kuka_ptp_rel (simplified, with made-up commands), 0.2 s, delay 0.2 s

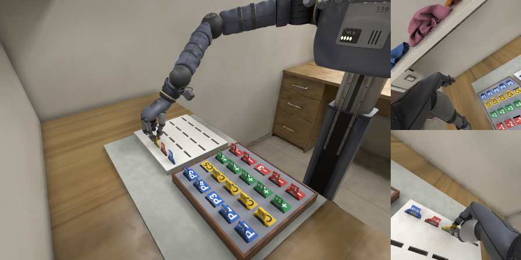R joints 75 51 -100 79 45 -42 65, 659 -347 929, 5 -1 -100, 98 -18 5, 0, tips 15 40 125, 16 56 126, 6 44 74, -10 40 66, -21 39 59. L joints 102 25 -66 90 67 -102 58, 580 81 1329, 0 0 -100, -100 0 0, 96, tips 15 12 123, 21 -106 124, 4 -106 125, -13 -107 122, -28 -104 102. Torso joints 799. Base. Camera 917 211 1325, -52 -67 -53, -78 63 -3

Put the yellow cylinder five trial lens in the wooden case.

R: PTP_REL {A1 2.58, A2 0.74, A3 1.41, A4 4.08, A5 1.15, A6 -4.76, A7 -0.22}
R: SET_thumb({thumb_x 0.0, thumb_y 1.6, thumb_z -0.3})
R: SET_index({index_x 0.8, index_y -2.3, index_z -0.4})
R: SET_middle({middle_x -0.3, middle_y 0.1, middle_z -2.2})
R: SET_ring({ring_x 0.0, ring_y 0.0, ring_z -1.7})
R: SET_little({little_x 0.0, little_y 1.6, little_z -0.6})
L: PTP_REL {A1 -0.04, A2 0.06, A3 0.00, A4 -0.06, A5 0.00, A6 0.07, A7 -0.09}
